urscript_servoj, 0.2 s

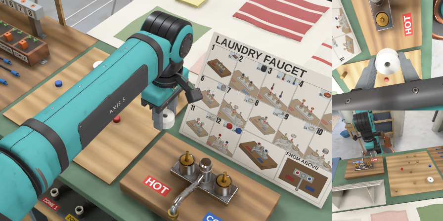R joints 5 -10 101 1 89 -87, 551 -36 201, 0 1 -100, -99 13 0, 42. Camera 4 -327 873, 61 32 -72, 47 -88 0
servoj([0.0788, -0.1759, 1.7691, 0.0113, 1.5476, -1.5228])
rq_move(158)

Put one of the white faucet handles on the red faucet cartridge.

servoj([0.1862, -0.1749, 1.7518, 0.0014, 1.5658, -1.6286])
rq_move(184)
